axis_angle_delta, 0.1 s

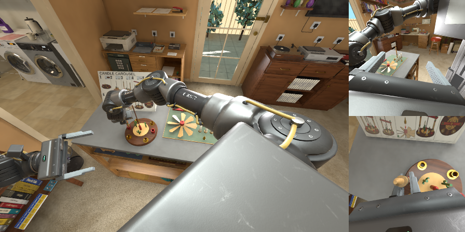R 710 -128 120, 51 -18 -84, -35 -94 -1, 14. L 427 54 368, -37 -93 -7, -88 37 -29, 110. Base. Head -39 50. Camera 110 -49 758, 50 -41 -76, -64 -77 0

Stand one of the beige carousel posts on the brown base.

right position: 0.0 0.0 -0.6; rotation: -0.56 0.83 0.00 0.2; gripper: 0.8
left position: 0.0 0.0 0.0
base: 0.0 0.0 0.0
